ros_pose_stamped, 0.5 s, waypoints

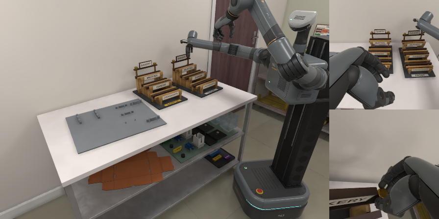R 515 -769 217, -1 -4 -100, -7 -100 4, 19, tips 18 31 123, 25 67 124, 6 65 124, -13 41 63. L 468 -2 522, -40 -34 -85, -76 64 10, 29, tips 17 -24 123, 26 -70 125, 6 -70 124, -15 -70 121. Base. Camera 885 1125 728, -7 -87 -48, -100 9 -3
right_pose: {position: {x: 0.5150, y: -0.7693, z: 0.2172}, orientation: {x: 0.999, y: -0.036, z: -0.002, w: 0.019}}
right_gripper: {position: 0.0187}
right_thumb: {thumb_x: 0.0175, thumb_y: 0.0307, thumb_z: 0.1230}
right_index: {index_x: 0.0253, index_y: 0.0667, index_z: 0.1244}
right_middle: {middle_x: 0.0056, middle_y: 0.0651, middle_z: 0.1245}
right_ring: {ring_x: -0.0132, ring_y: 0.0406, ring_z: 0.0628}
left_pose: {position: {x: 0.4680, y: -0.0019, z: 0.5215}, orientation: {x: 0.418, y: -0.866, z: 0.070, w: 0.266}}
left_gripper: {position: 0.0293}
left_thumb: {thumb_x: 0.0168, thumb_y: -0.0238, thumb_z: 0.1233}
left_index: {index_x: 0.0256, index_y: -0.0697, index_z: 0.1248}
left_middle: {middle_x: 0.0056, middle_y: -0.0697, middle_z: 0.1243}
left_ring: {ring_x: -0.0147, ring_y: -0.0703, ring_z: 0.1209}
base: {forward: 0.0000, left: 0.0000, turn_left: 0.000}

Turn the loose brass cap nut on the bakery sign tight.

right_pose: {position: {x: 0.5112, y: -0.7691, z: 0.2181}, orientation: {x: 0.897, y: 0.441, z: 0.007, w: 0.016}}
right_gripper: {position: 0.0236}
right_thumb: {thumb_x: 0.0175, thumb_y: 0.0288, thumb_z: 0.1230}
right_index: {index_x: 0.0253, index_y: 0.0697, index_z: 0.1244}
right_middle: {middle_x: 0.0056, middle_y: 0.0681, middle_z: 0.1244}
right_ring: {ring_x: -0.0133, ring_y: 0.0407, ring_z: 0.0624}
left_pose: {position: {x: 0.4667, y: -0.0034, z: 0.5221}, orientation: {x: 0.418, y: -0.866, z: 0.070, w: 0.265}}
left_gripper: {position: 0.0291}
left_thumb: {thumb_x: 0.0168, thumb_y: -0.0236, thumb_z: 0.1233}
left_index: {index_x: 0.0252, index_y: -0.0690, index_z: 0.1248}
left_ring: {ring_x: -0.0143, ring_y: -0.0707, ring_z: 0.1209}
base: {forward: 0.0000, left: 0.0000, turn_left: -0.001}
